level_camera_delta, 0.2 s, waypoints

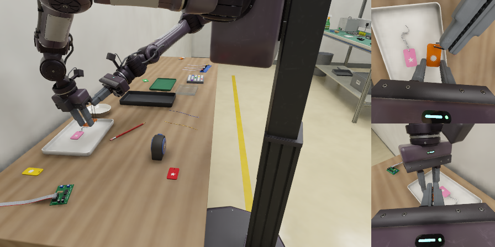R -316 327 795, -61 43 -66, -73 0 68, 2. L -340 386 750, 22 96 18, 94 -16 -31, 29. Base. Camera 456, 0 46 89, 100 -1 0

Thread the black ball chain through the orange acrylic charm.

R500500500500500500504 L499498499500500500497 B500500500
